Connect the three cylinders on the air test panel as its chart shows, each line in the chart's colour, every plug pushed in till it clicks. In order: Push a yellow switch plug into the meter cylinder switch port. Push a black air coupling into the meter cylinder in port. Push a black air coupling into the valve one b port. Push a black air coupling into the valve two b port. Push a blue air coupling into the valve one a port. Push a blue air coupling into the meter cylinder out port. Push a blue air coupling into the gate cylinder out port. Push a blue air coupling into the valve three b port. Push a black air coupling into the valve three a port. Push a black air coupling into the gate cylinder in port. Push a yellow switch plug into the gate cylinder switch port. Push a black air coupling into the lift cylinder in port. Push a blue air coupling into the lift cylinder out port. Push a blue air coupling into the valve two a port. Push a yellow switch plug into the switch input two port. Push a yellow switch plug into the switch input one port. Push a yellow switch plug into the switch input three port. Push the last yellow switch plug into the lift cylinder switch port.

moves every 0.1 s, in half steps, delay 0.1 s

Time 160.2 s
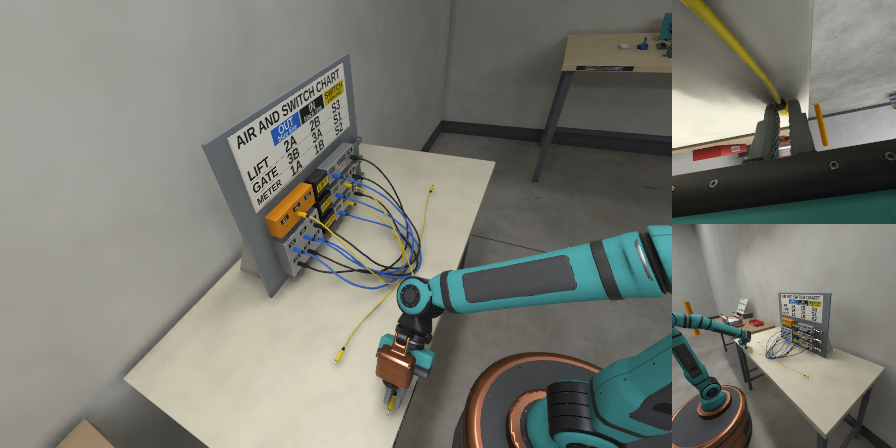C541 R506684312462566435586500450011

R475410552500528500500
R461416580500542500500
R451428596500552500500
R448436607501560502500
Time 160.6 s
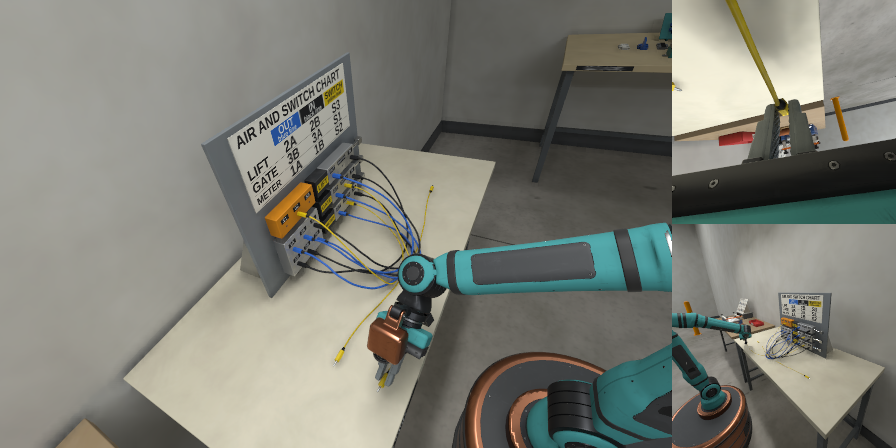C541 R502670320453566442577499437011

R448440610501562501500
R450442612502562501500
R448442615501562503500
R450442614501562503500
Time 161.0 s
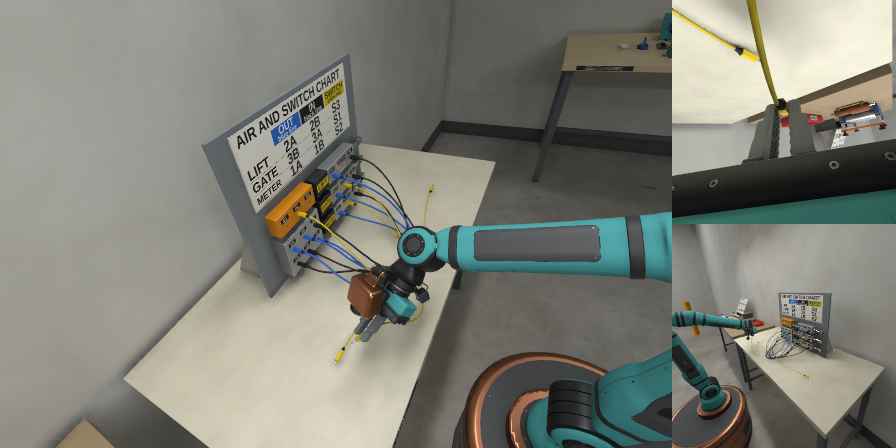C541 R492659341435566463548499412011

R451442614502562501500
R452440615504560501500
R453440615504560501500
R454440615502562502500
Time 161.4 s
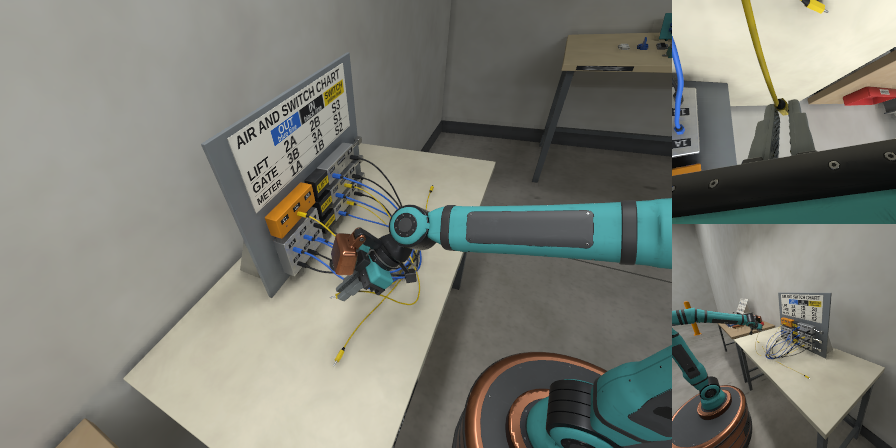C541 R483648362426566490512499401011

R455442613502562502500
R456442613502560502500
R452446612502558500500
R444460600502548499500
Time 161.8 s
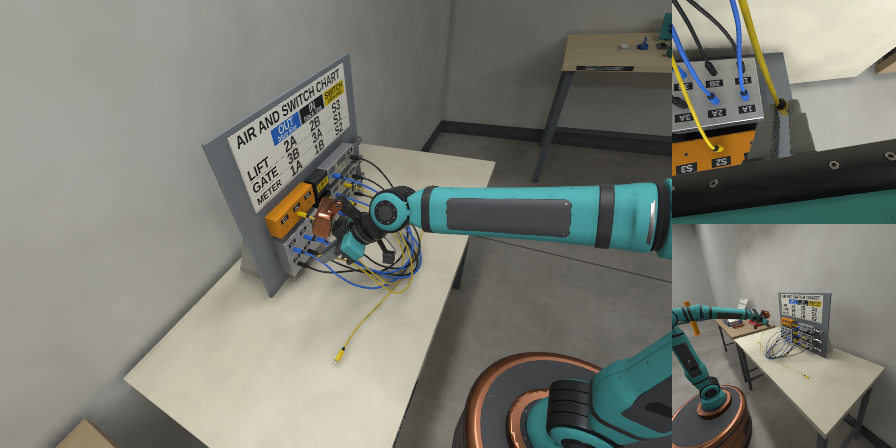C541 R474638383427566519474499403011

R436476586503534501500
R435492565503520501500
R444502545
R465504524
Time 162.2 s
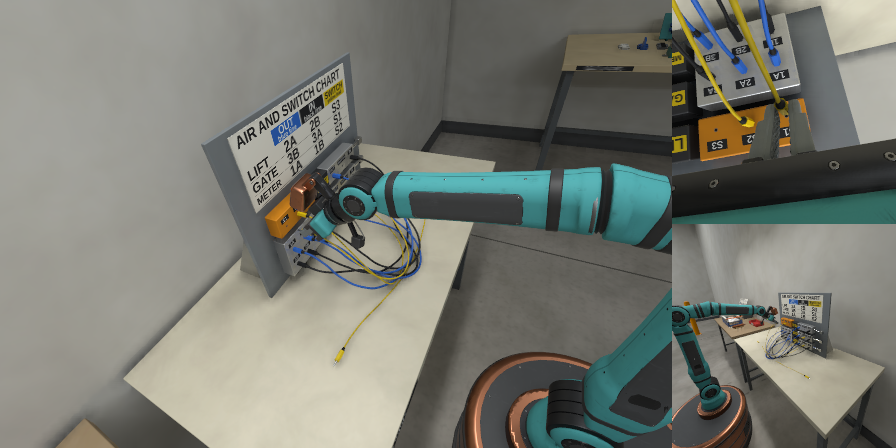C541 R463633400434566536452499413011

hold
hold
hold
hold
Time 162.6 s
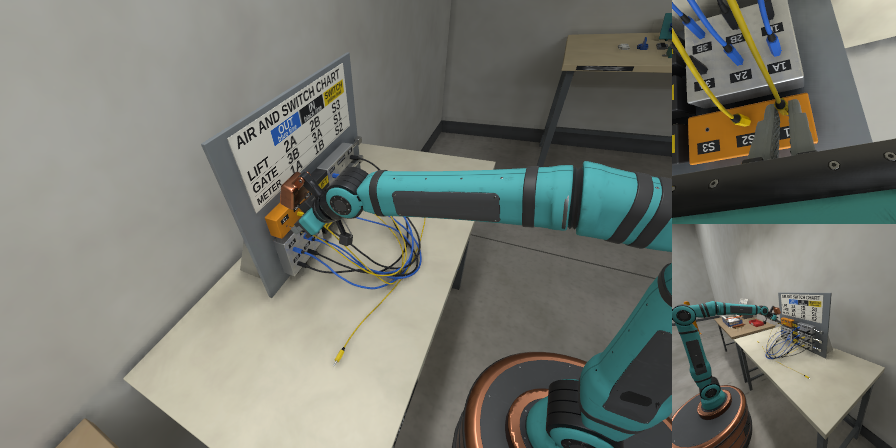C541 R459633403435566537450500413011

hold
R498498501
R495498503
R491498505
R490498506
